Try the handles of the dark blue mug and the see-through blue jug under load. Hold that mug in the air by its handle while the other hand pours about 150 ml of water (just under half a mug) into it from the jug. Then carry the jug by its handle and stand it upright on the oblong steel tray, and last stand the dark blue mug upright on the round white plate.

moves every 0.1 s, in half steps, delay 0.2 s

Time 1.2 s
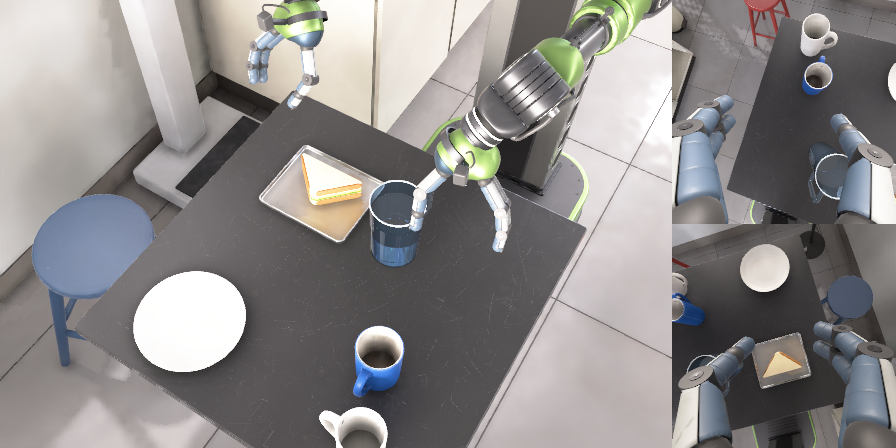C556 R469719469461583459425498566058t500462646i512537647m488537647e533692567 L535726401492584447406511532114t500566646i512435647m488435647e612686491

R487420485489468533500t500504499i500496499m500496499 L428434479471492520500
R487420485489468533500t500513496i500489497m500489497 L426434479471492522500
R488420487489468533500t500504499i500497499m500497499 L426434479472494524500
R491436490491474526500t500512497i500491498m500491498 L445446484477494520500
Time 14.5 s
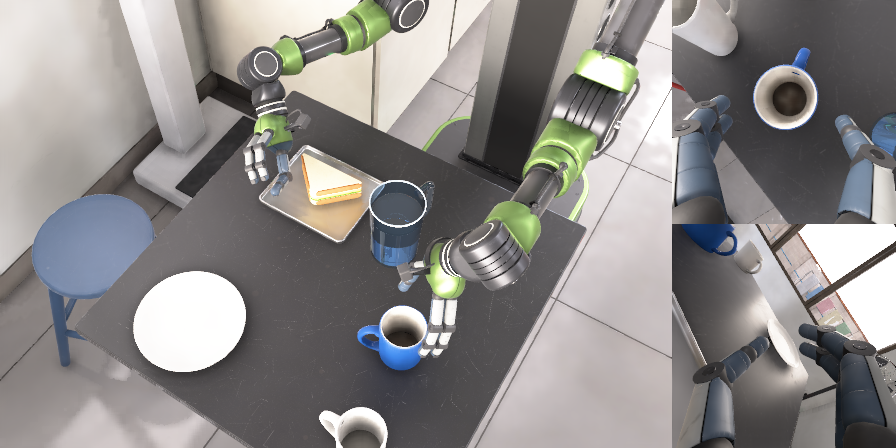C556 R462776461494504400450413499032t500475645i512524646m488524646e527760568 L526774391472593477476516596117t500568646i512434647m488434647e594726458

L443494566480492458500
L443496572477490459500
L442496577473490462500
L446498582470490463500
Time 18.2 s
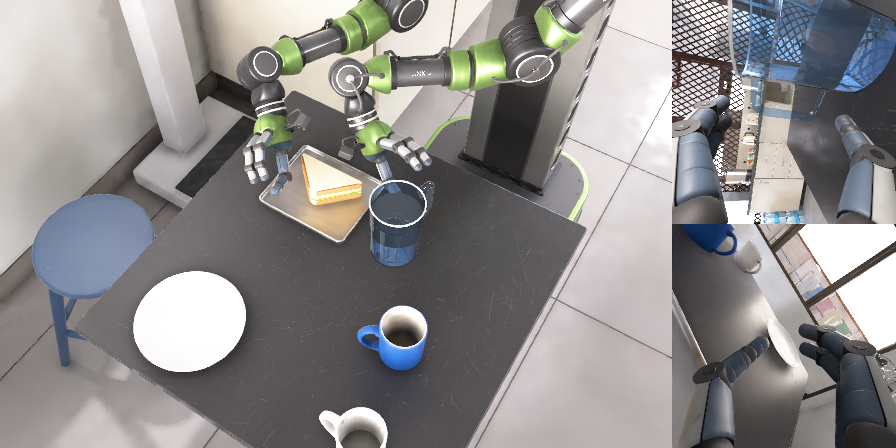C556 R461776461494504400450413499032t500475645i512524646m488524646e526760568 L528780463557512419483599503117t500568646i512434647m488434647e585747515

L527512445
L531510451
L530508455
L528506464
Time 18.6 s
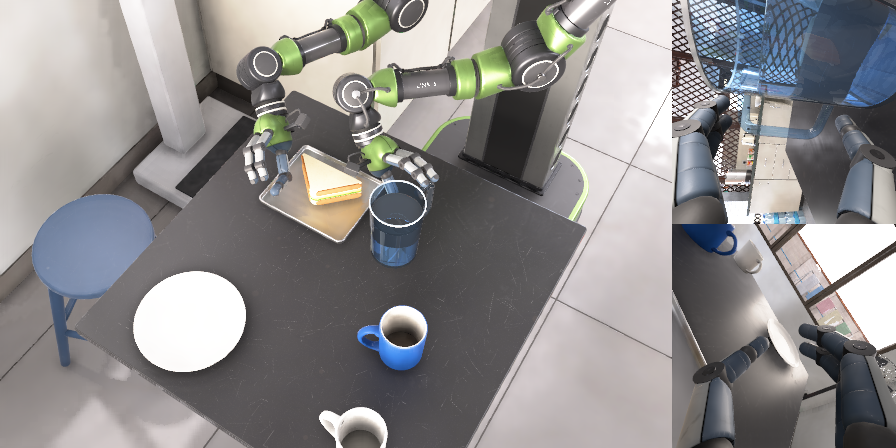C556 R461776461494504400450413499032t500475645i512524646m488524646e526760568 L532782454558512420483599503117t500568646i512434647m488434647e587748512

L524502469
hold
L510500491
hold
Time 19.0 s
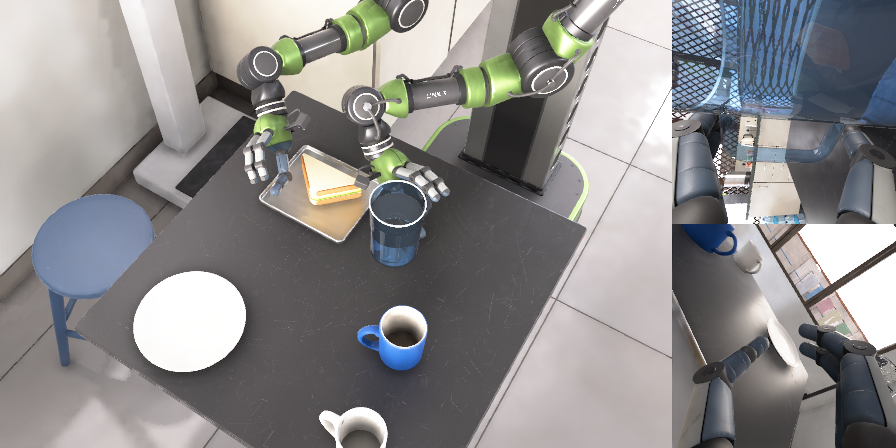C556 R461776461494504400450413499032t500475645i512524646m488524646e526760568 L536784447558513420483599503117t500568646i512434647m488434647e591750510

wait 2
Lt500497500i500503500m500503500
Lt500496500i500504500m500504500
Li500504500
Lt500496500i500504500m500503500
Lt500502500i500504500m500503500
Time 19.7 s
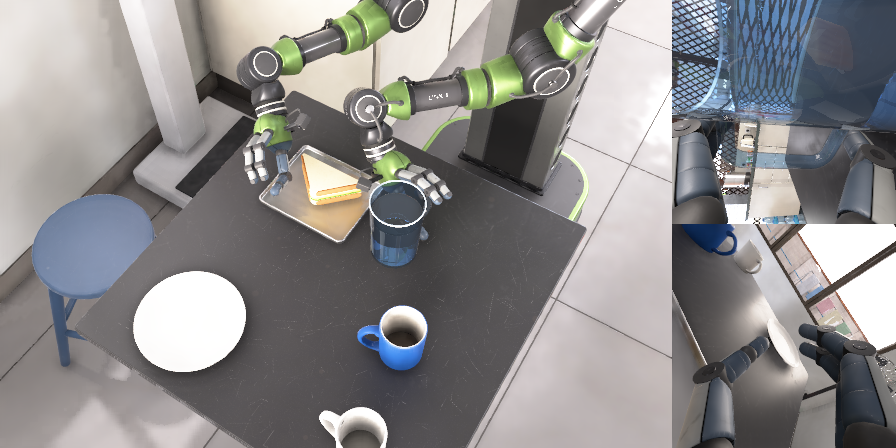C556 R461776461494504400450413499032t500475645i512524646m488524646e526760568 L537784447558512420483599503113t500566646i512436647m488436647e591750510

Li500504500m500503500
Li500504500m500503500
Li500504500m500503500
Li500504500m500503500
Li500504500m500503500
Li500504500m500504500
Lt500501500i500504500
Li500504500m500504500
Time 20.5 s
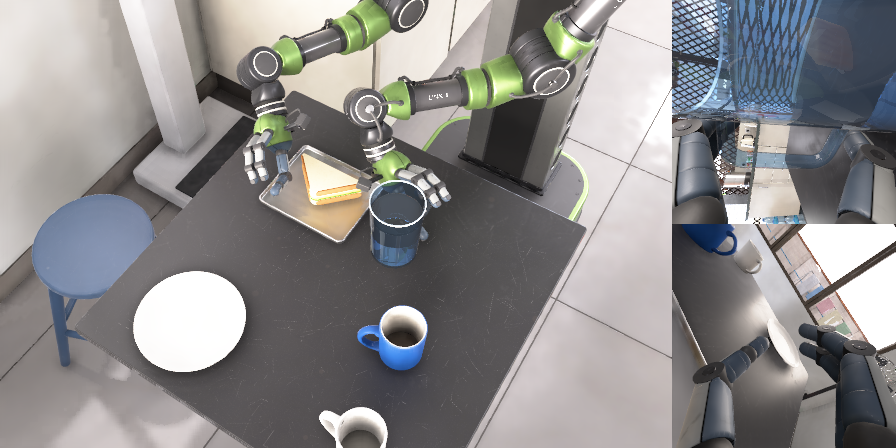C556 R461776461494504400450413499032t500475645i512524646m488524646e526760568 L537784447558512420483599503105t500567646i512446647m488444647e591750510

Li500504500m500504500
Li500504500
Li500505500m500504500
Li500505500m500504500
Li500500499m500504500
Li500499500m500504500
Lm500504500
Lm500499500
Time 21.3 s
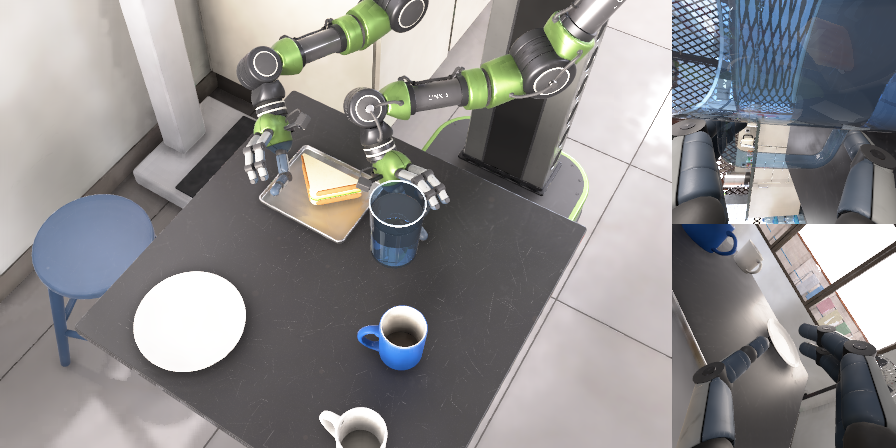C556 R461776461494504400450413499032t500475645i512524646m488524646e526760568 L537784447558512420483599503099t500568646i512453646m488452647e591750510

Lt500493502i500507500m500504500
Lt500482503i500515499m500511499
Lt500472503i500522498m500520498
Lt500471502i500521498m500520498
hold
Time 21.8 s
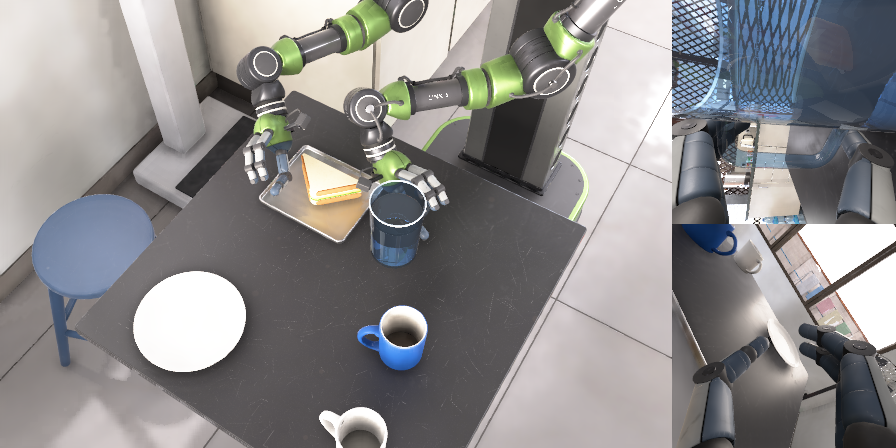C556 R461776461494504400450413499032t500475645i512524646m488524646e526760568 L537784447558513420483599503089t500562647i512457646m488456646e591750510

Lm500514500
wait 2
L504486501
R506498494 L506472498
R526494462502500499500 L513458494498504501500
R548488426 L522448489499510503500t500474502i500514500m500512500
